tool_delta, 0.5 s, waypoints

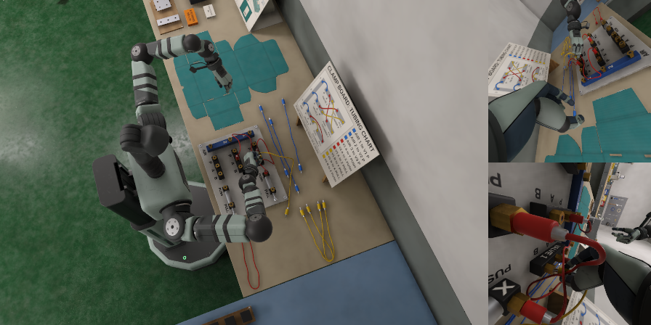R 6 1531 575, 62 66 43, -55 -2 84, 1, tips 9 31 103, 14 51 106, 6 38 53, -8 36 47. L -145 1411 857, -1 100 0, -72 -1 69, 13, tips 13 -22 104, 13 -58 105, 6 -37 62, -8 -33 56. Base. Camera 2408, -4 94 34, 100 4 0

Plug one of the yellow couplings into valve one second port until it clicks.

R505495505488501488499t505521491i504475489m500500500r500500500 L499499500500500500499t500500500i500500500m500501500r500499499 B500500500
